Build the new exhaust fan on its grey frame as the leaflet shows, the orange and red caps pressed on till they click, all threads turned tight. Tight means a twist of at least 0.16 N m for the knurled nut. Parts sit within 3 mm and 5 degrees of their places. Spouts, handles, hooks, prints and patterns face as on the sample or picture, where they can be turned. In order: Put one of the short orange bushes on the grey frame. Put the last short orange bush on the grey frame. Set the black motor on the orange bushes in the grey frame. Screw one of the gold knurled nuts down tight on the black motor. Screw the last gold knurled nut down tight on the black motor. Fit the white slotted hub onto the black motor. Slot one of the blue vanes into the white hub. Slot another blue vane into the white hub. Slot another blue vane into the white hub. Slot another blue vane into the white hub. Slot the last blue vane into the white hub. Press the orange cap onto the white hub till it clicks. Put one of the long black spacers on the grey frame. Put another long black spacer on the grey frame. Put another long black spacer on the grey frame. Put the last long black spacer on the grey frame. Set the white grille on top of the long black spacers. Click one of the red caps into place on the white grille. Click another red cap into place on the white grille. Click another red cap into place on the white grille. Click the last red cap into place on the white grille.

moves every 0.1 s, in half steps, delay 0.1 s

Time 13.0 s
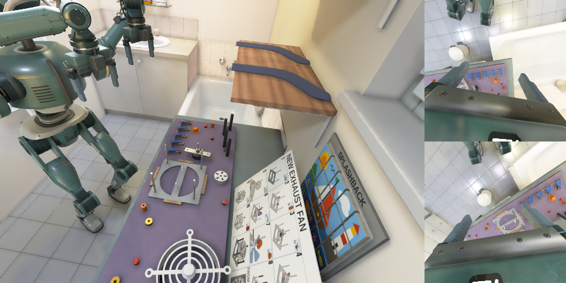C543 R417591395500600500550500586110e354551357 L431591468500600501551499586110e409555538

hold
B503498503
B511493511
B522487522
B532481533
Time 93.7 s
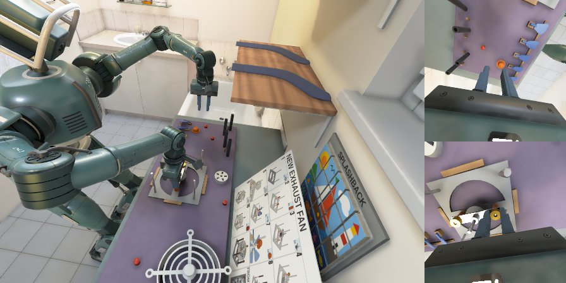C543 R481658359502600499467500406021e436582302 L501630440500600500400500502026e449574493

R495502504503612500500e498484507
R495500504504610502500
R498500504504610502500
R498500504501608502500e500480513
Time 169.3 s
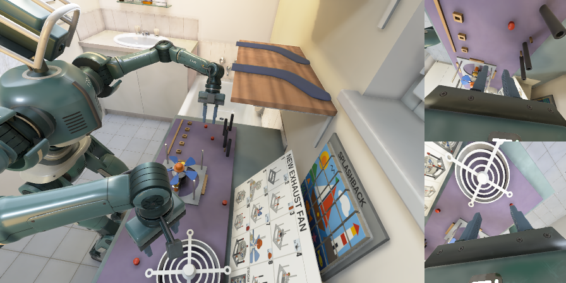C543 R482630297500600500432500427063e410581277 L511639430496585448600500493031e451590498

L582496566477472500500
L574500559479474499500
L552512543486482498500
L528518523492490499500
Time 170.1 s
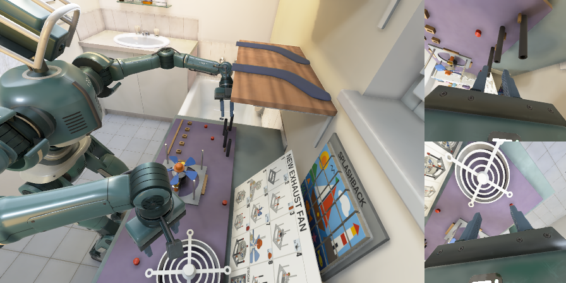C543 R482630297500600500432500427063e410581277 L530641447511574434599500516031e451599499

L500504500
L500516500
L500530500
L500534500e502508499
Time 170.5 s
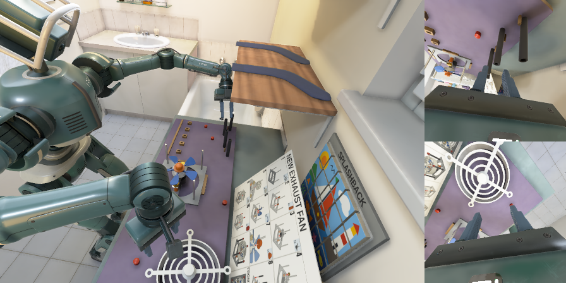C543 R482630297500600500432500427063e410581277 L529644447511574434599500516031e451600499

L500532500500500500469e502508499
L500520500e496504501
L500510500
hold
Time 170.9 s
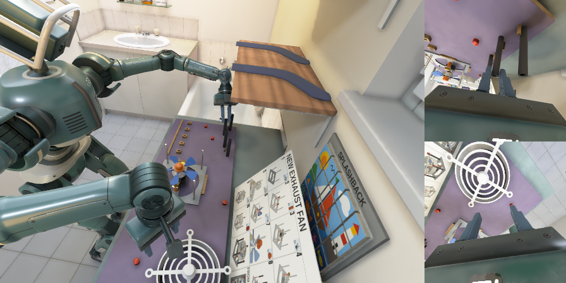C543 R482630297500600500432500427063e410581277 L529649447511574434599500516014e451601499

hold
hold
hold
L498480501
L498456497
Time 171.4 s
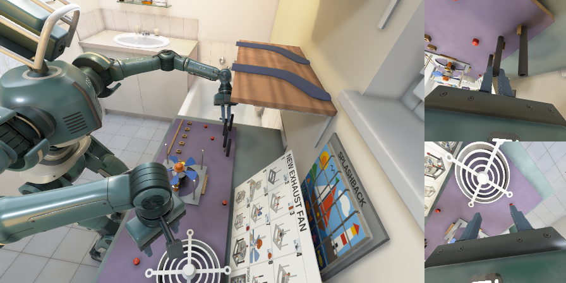C543 R482630297500600500432500427063e410581277 L529649447511574434599500516013e451601499

L491442479
L480438455
L472446431
L464456414
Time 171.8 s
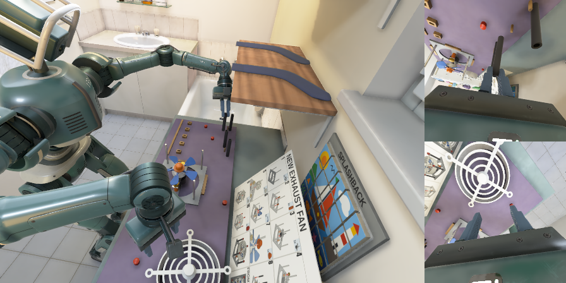C543 R482630297500600500432500427063e410581277 L527636440511574434599500516013e451596499

L460462407
L461464404
L460464407
L459462405
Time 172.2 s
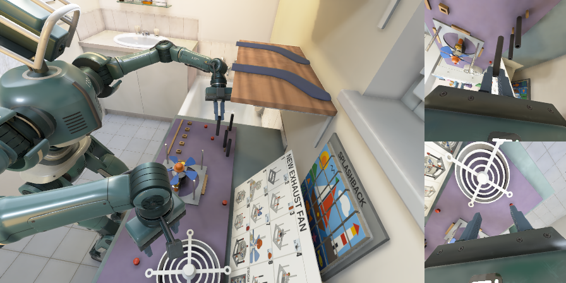C543 R482630297500600500432500427063e410581277 L517626416510574434599500516013e452588496

L460462407
L460464407
L462464408
L464468411
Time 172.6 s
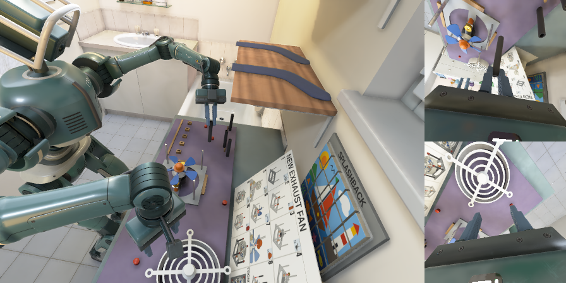C543 R482630297500600500432500427063e410581277 L509618395510574434599500515013e455582487

L472486435e507474464
L485504464
L493508485
hold
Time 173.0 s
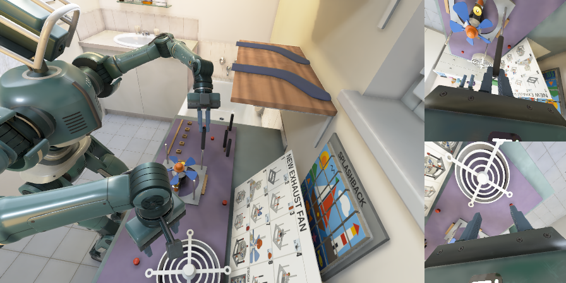C543 R482630297500600500432500427063e410581277 L505617385510574433599500515013e456578481

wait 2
L501502502
hold
L501502502500500497500
L501502502
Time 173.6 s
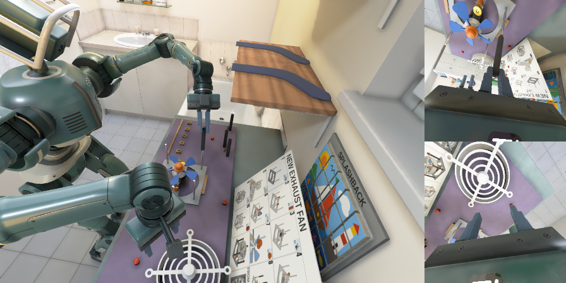C543 R482630297500600500432500427063e410581277 L505617385510574433599500515013e456578481

L500504503
L501506502
L500508500
L500510500
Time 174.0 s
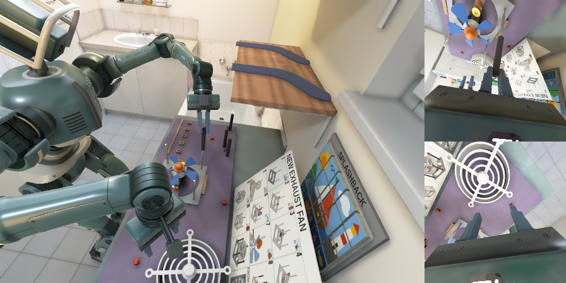C543 R482630297500600500432500427063e410581277 L505618385511574434599499515013e456579482

L500510500
L500510500
L500510500
L500506500502500499500
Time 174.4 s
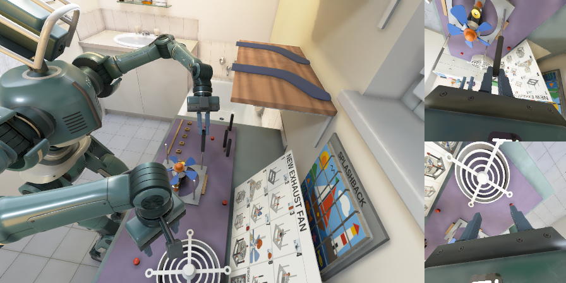C543 R482630297500600500432500427063e410581277 L505620385511574433599499515013e456579482

hold
hold
hold
L501514502
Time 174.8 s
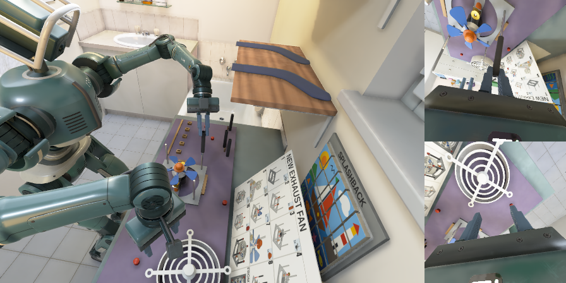C543 R482630297500600500432500427063e410581277 L505621385511574434599499515013e456580482

L501532502
L503546500
L502554499
L500558500
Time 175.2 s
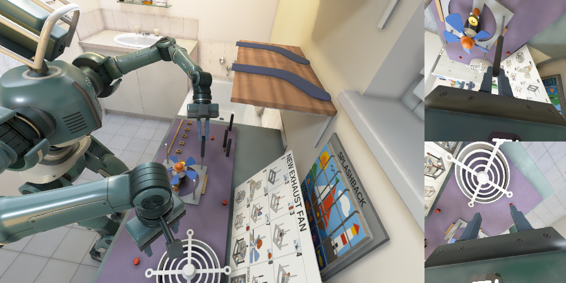C543 R482630297500600500432500427063e410581277 L505629385511574434599499515013e457582482

L500560500
L500558500
L500554500
L500540500498500501500
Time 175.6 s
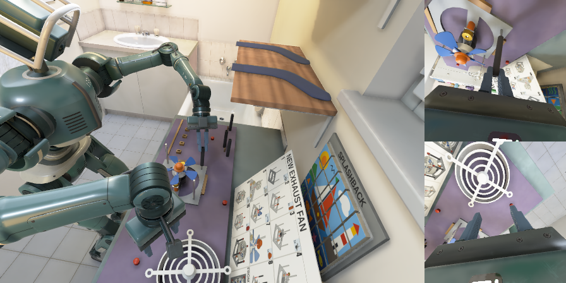C543 R482630297500600500432500427063e410581277 L505642386511575434599498515013e459588482

L500528500498500501511
L500512500
hold
hold
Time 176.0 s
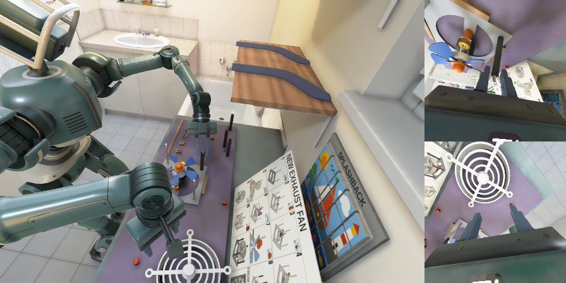C543 R482630297500600500432500427063e410581277 L505647386511574434599499516024e459591482

L500500500
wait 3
L500482500
L501464502
L505448509
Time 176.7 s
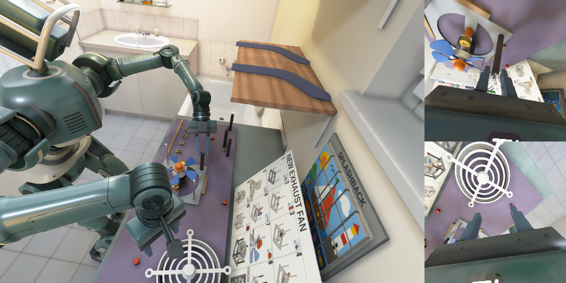C543 R482630297500600500432500427063e410581277 L505644386511574434599499515024e459590482

L510444520500500500507
L522460541
L532482561500498500500
L537494570
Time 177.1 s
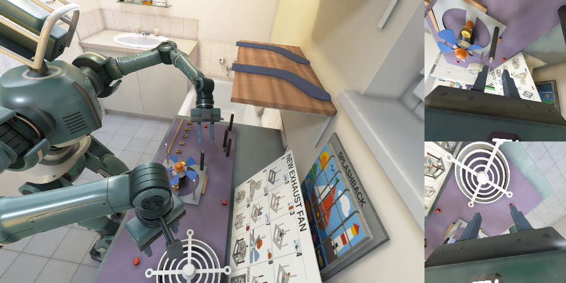C543 R482630297500600500432500427063e410581277 L509635392511574434599499516031e457587485

L537494570
L537494570
L535494571
L537494570500498500500
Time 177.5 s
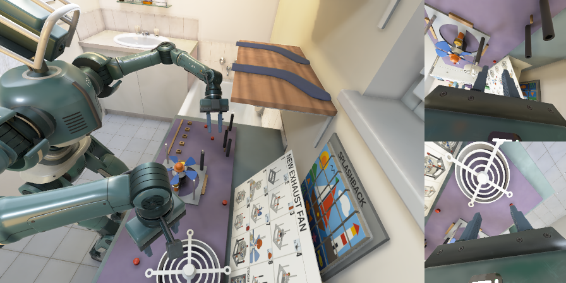C543 R482630297500600500432500427063e410581277 L517633411512574434599499516031e454591494

L539500566
L546516556
L551532539
L538538519
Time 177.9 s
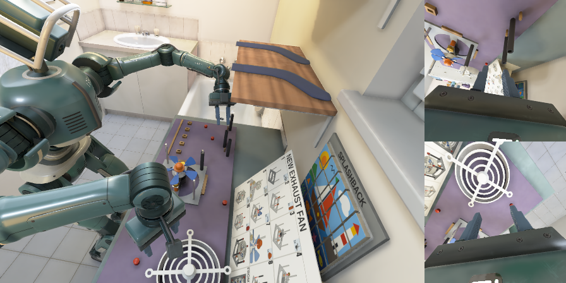C543 R482630297500600500432500427063e410581277 L526635422512574434599499517031e453593495

L522534508
L508518504
hold
L500500500
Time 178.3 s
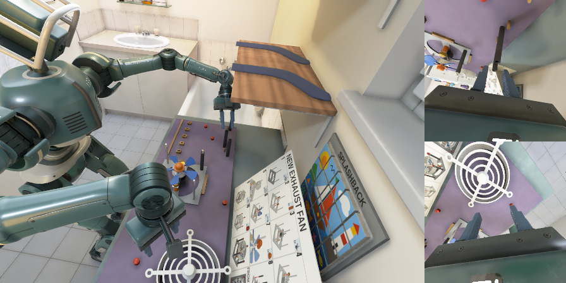C543 R482630297500600500432500427063e410581277 L530641425512574434599499517031e456597491

hold
L500502500
L500514500
L500530500
L500534500
L500532500498500501469
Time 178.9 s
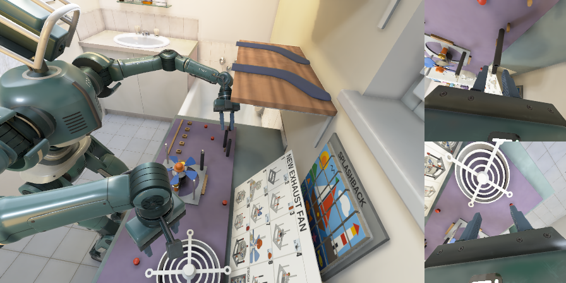C543 R482630297500600500432500427063e410581277 L530644425512574434599499517031e456598492

L500522500
L500510500
hold
L500500500
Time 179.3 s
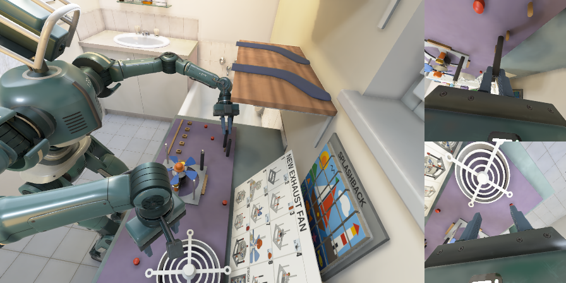C543 R482630297500600500432500427063e410581277 L530649425512574434599499517014e456601491

hold
hold
L500480500
L496462501
L477458503
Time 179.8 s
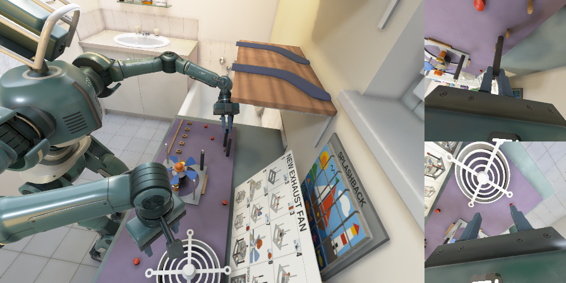C543 R482630297500600500432500427063e410581277 L530646425512574434599499517013e456600492

L457466503
L439474494502504499500
L427476481500506500500e473476536
L428470470501510502500e479472522
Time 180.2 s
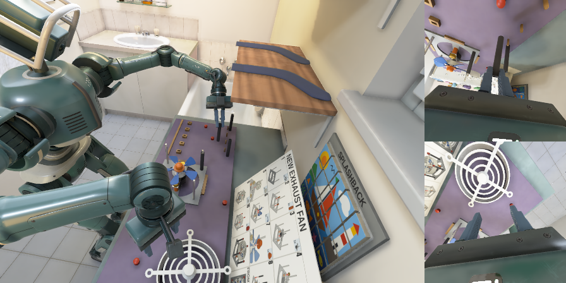C543 R482630297500600500432500427063e410581277 L517638423511574434599499515013e450594500

L436462461500512500500
L438460457498512501500
L436458456498512501500
L434462458500512500500
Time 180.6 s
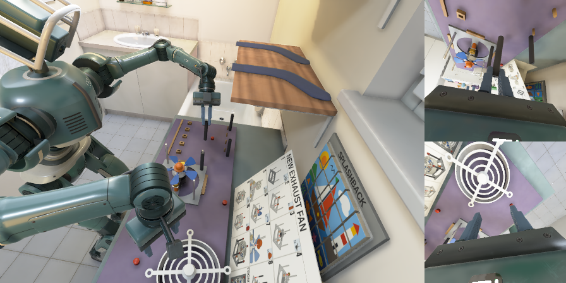C543 R482630297500600500432500427063e410582277 L503630413505574433600499506013e447589502

L432466454500510500500
L432470454498510501500
L433472456498510501500
L433474456500510500500
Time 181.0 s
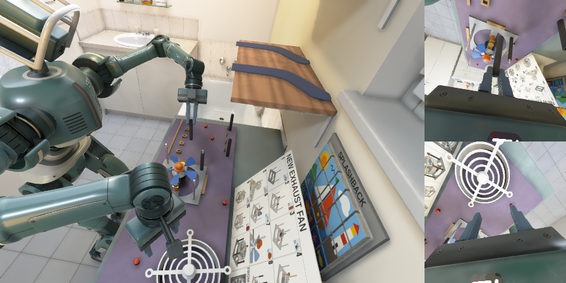C543 R482630297500600500432500427063e410582277 L490623404500573432600499500013e447586502

L432474454500510500500
L430472456500510500500
L434476458500510500500
L450490468
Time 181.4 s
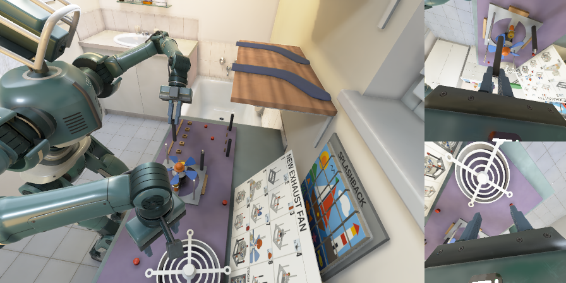C543 R482630297500600500432500427063e410582277 L474617394495573432600499492013e447581499

L468504479498504501500
L485506491
hold
hold
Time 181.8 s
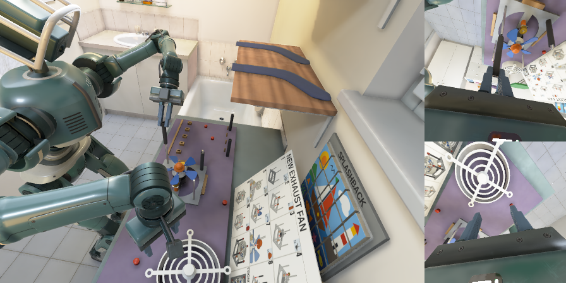C543 R482630297500600500432500427063e410582277 L468617389493573432599499489013e448579496

hold
L501502502
L501504502503500500500
L501504502
L501504502
L501508502
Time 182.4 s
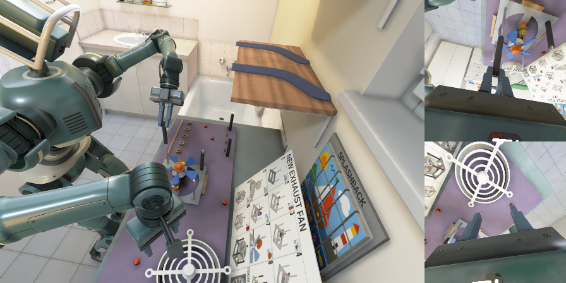C543 R482630297500600500432500427063e410582277 L469618390493574433599500489013e448579496

L500508500
L500508500
L500508500
L500510500
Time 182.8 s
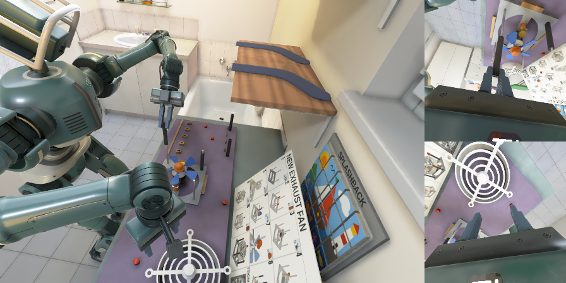C543 R482630297500600500432500427063e410582277 L469619390493574433599500489013e448579496

L500510500
hold
hold
hold
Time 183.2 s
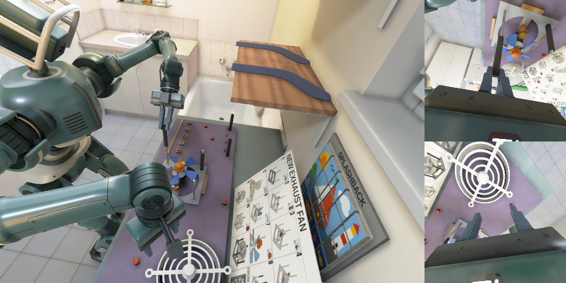C543 R482630297500600500432500427063e410582277 L469621390493574433599500490013e449580496

L500514500
L500530500
L500546500
L500554500
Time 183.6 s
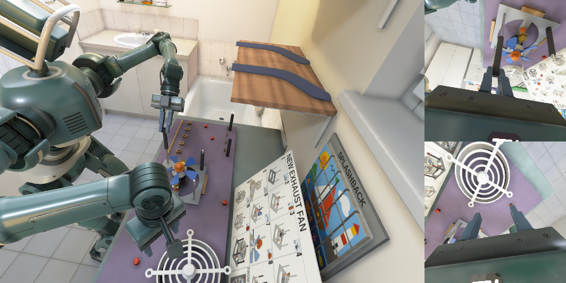C543 R482630297500600500432500427063e410582277 L469626390493574433599500489013e449581496

L500558500
L500558500
L500558500
L500554500
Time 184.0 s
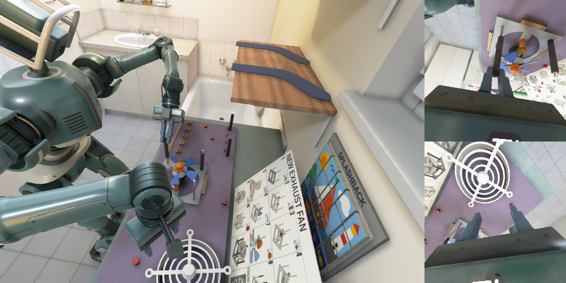C543 R482630297500600500432500427063e410582277 L469639390493574433599500490013e451586496

L500540500e506510495
L500528500500500500511e505506496
L500514500e501504502
hold
